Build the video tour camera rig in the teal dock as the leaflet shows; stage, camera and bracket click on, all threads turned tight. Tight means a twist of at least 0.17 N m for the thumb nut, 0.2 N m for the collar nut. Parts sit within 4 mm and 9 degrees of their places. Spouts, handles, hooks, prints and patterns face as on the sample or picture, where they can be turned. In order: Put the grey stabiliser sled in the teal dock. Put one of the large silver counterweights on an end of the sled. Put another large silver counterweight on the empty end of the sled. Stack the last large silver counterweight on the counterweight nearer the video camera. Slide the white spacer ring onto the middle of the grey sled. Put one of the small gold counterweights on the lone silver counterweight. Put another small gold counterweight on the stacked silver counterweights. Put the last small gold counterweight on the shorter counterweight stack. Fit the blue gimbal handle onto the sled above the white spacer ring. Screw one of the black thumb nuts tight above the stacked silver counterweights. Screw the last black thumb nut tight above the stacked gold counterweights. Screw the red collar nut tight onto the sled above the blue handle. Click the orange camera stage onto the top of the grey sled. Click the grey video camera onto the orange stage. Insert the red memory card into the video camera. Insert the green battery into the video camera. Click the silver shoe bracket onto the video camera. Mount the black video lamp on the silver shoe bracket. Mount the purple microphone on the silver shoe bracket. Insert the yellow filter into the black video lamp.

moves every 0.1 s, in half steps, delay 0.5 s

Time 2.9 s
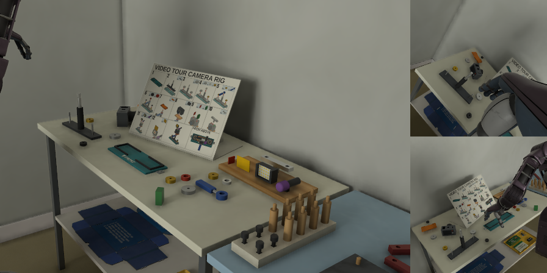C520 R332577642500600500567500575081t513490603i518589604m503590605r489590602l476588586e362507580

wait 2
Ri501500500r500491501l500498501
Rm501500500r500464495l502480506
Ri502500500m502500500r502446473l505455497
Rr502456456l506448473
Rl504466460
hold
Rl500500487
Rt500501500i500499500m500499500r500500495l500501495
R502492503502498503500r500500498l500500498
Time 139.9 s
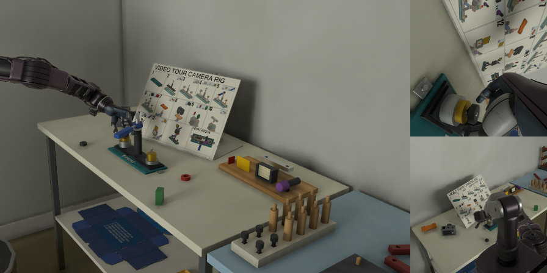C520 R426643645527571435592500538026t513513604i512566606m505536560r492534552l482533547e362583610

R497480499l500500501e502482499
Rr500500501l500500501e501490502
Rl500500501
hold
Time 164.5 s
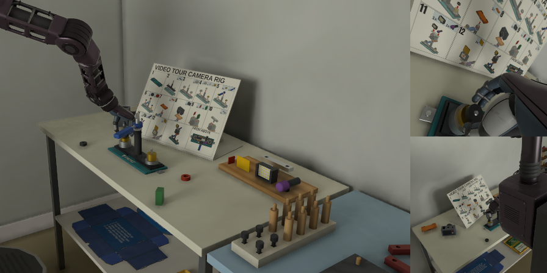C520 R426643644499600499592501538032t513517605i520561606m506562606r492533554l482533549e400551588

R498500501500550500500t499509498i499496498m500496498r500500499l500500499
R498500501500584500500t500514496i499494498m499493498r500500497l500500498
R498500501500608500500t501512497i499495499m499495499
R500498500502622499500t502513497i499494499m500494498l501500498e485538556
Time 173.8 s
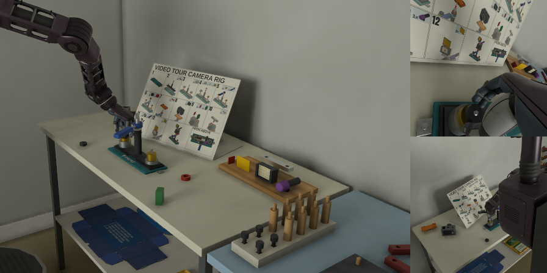C520 R426644644500600499600500506031t512517604i520561605m505561605r492534554l482533548e399550596

R501498502500484500500t500504500i500499499m500495500e497504488
R500498500500512500500t500499500
R500500500500550500500t500504499i499496499m500499499
R498500501500584500500t501510497i499493499m500498498r500500498l501500498
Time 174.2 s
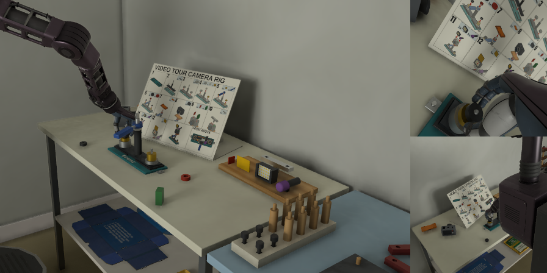C520 R426643644500600499577500563030t512518604i520560606m505561605r492534555l482533549e399552582

R498500501500608500500t501512497
R498498501502622499500m500497499r500500497
R498500501500626500500t502513497i499493498l500500498e484522582
R497500499499626498500t503514496m500496499r500500498e489496609
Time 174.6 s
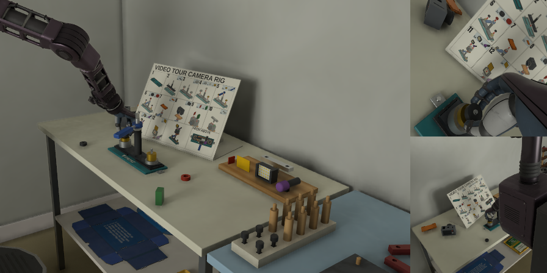C520 R426643644500600500566500575023t512520605i520557605m505556605r492534555l482533550e399553579

R498498501497618499500t503514496i498492498m500495499r500500498l500500498e488480619
R498498501497604499500r500500498l501500498e482480609
R500496500499578498500r500500498e479486582
R500496500499552498500t502510498i499494499m500497499l500500499
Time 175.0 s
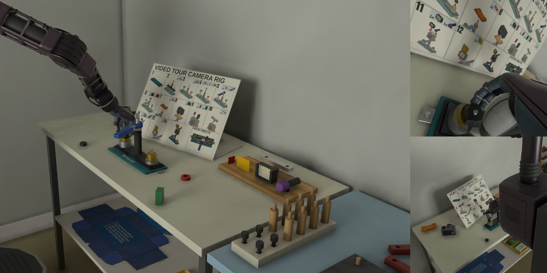C520 R426643644500600500598500518022t512522604i520555605m505556604r492534553l483533548e396560584

R500498500499528498500t500503500i500498500m500499500r500500501l500500501e488496531
Rt500499500i500502500m500502500
R498498501500496500500t500497500i500504500m500504500l500500501
R498498501500482500500t500497500i500505500m500504500
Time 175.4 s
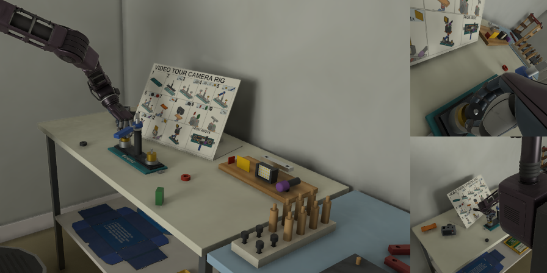C520 R426644644499600500582501442021t512522604i520556605m505555605r492534551l482533546e393559605

R498498501500458500500m500503500
R498498501500432500500
R498498501500414500500t501499500i500501500m500501500r500500502l500500501
R497500499500404500500m500501500
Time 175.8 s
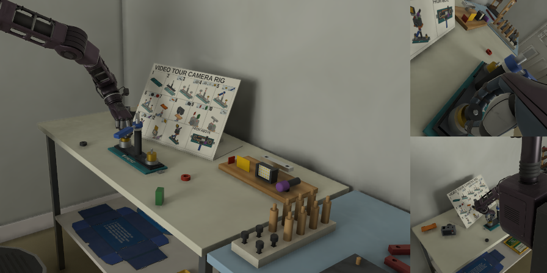C520 R426644644500600500565500424023t512521604i520556606m505556605r492534551l482533546e391558612

R497500499500402500500m500501500l500499502e524480434
R497500499500400500500m500501500r500500502l500499502e519490423
R496500500501400502500l500500501e514498419
R496500500501404502500r500500502l500500501e507506419
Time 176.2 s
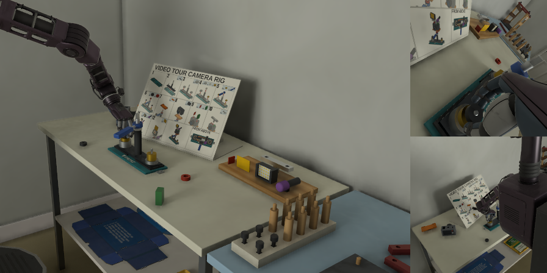C520 R427643644500600500582500443030t512518604i520561606m505560605r492534551l482533546e394555608

R497498499500408500500l500500501e501508425
R499498498502418499500t500505500i500493499m500495500e498510443
R502498499502436499500e498502462
R500498500500456500500
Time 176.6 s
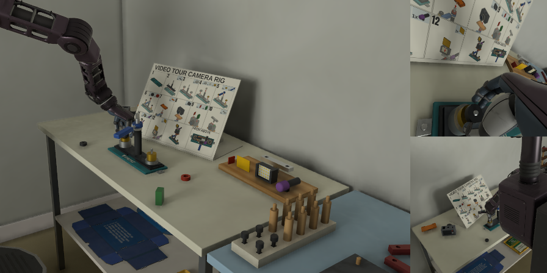C520 R427644644500600499600500506031t512517604i520561606m505561605r492534553l482532548e399551596

R499498503500482500500i499500500e497506488
R498498501500510500500t500504499i499498499
R500498500502550499500t501510498i499496499m500497499r500500498l501501498
R498498501500586500500t501511498i499495499
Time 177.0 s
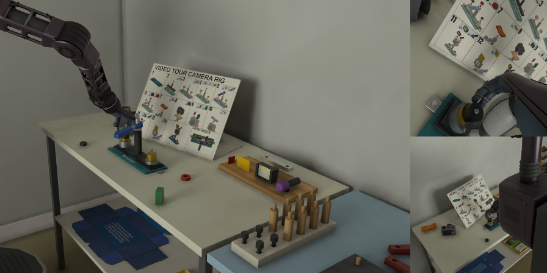C520 R426644644500600499577500563030t512518604i520560606m505560605r492534555l482532549e399552583

R498498501500612500500m500496498r500500497
R498498501500622500500t501512497i499494499m500495498l500500498
R498500501499626498500t502513496i499493498m500494498r500500498e485522584
R498500501499626498500t502514496i499492498r500500498l500500498e489496609
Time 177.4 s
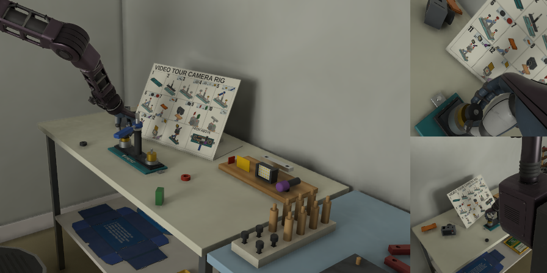C520 R426644644500600499566500575024t512521605i520557605m505557605r492534555l482532550e399553580

R498498501499618498500t502514496r500500498l500501498e488480619
R500498500499604498500r500500498e482480609
R500496500499578498500r500500498l500501498e479486582
R498496501499552498500
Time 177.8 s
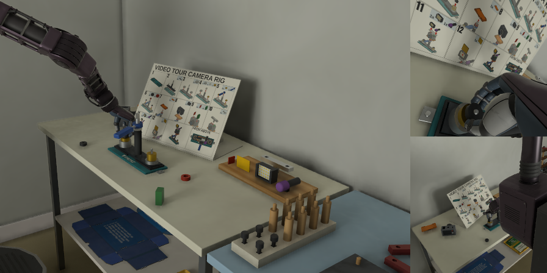C520 R426644644499600500598501518022t512522605i520556605m505556605r492534552l482533547e396560584

R498496501499526498500
Rr499501499l500501499
hold
R497498499500500500500
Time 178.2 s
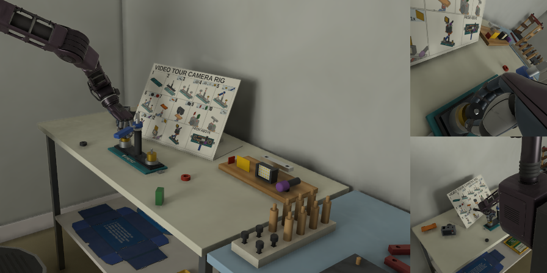C520 R426644644499600500582501443021t512523604i520556605m505556605r492533550l482534545e394559605

Rr500501499
R500498500500502500500t501506498i499496499m500497499e500494507
Rt500499500i500501500m500501500r500499500e499492510
R498496501500500500500t500498500i500503500m500503500r500499501
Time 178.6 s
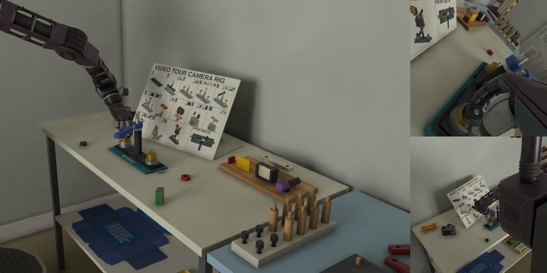C520 R426644644500600500566500425021t512523604i520556605m505556605r492534549l482535544e391559612

R498498501500492500500t500496500i500505500m500505500
R498498501500472500500
R497500499500444500500i500503500m500502500l500500501
R497498499500422500500t501499500m500501500r500500502l500499503
R497498499500408500500r500501504l501498504
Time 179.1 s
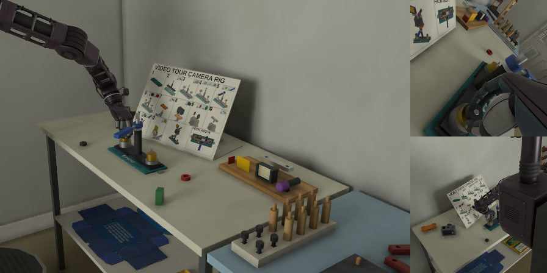C520 R426644644500600500566500424022t512521604i520556605m505556605r492535547l482535543e391558613

R497498499500402500500r500500504l500499503
R496500500500402500500e522486428
R496500500501402502500r500500502l500500501e517500415
R497500499500402500500r500500502l500500501e511506417
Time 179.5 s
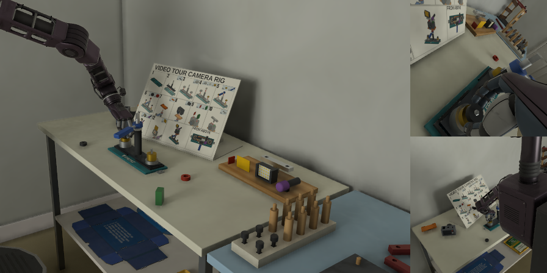C520 R426644644500600500578500438031t512518604i520561605m506561605r492534548l482535543e393555610

R499498498500404500500l500500501e505508422
R498498501500412500500t500501500i500499500m500499500r500500502l501499503e500508434
R500498500502426499500t500505500i500495500m500496500l501499502
R500498500503444501500e499502471
